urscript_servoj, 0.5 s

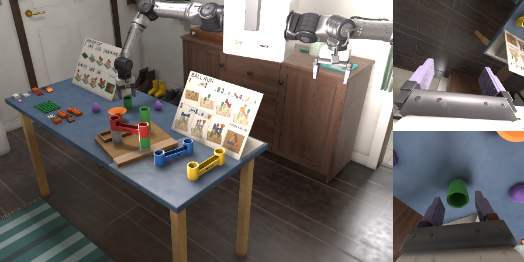R joints 56 96 -105 96 89 -41 -59, 239 -642 79, 1 1 -100, 85 -53 0, 64. L joints 136 83 -122 127 103 -98 43, 354 405 420, 0 0 -100, 0 -100 0, 94. Torso joints 441. Base. Camera 1674 603 915, -76 -43 -50, -49 87 -1
servoj([0.9694, 1.6812, -1.8280, 1.6715, 1.5581, -0.7082, -1.0262]) # right
rq_move(81) # right
servoj([2.3790, 1.4541, -2.1227, 2.2207, 1.7930, -1.7191, 0.7587]) # left
rq_move(0) # left
set_torso([0.441])
set_base([0.000, 0.000, 0.0000])

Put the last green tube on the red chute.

servoj([0.9238, 1.6077, -1.8682, 1.6034, 1.5581, -0.6228, -1.0108]) # right
rq_move(154) # right
set_base([0.000, 0.000, 0.0001])
